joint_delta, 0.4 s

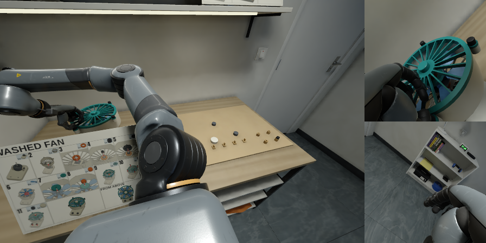R joints -66 102 85 143 85 -67 57, 437 -270 265, -1 0 -100, 100 1 -1, 96, tips 17 -13 122, 29 106 123, 6 107 125, -18 107 121. L joints 128 121 52 74 -59 -95 -96, -299 606 181, 0 5 -100, -23 -97 -5, 4, tips 18 -33 105, 25 -63 109, 6 -44 75, -13 -40 66. Torso joints 582. Base. Head 76 40. Camera 72 79 548, 19 75 -63, 97 -24 0

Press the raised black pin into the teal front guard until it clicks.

R504502505503503494504500t500500500i500500500r500500500 L506509507494506509496512t498513509i500500500m500500500r500500500 T499 B500500500
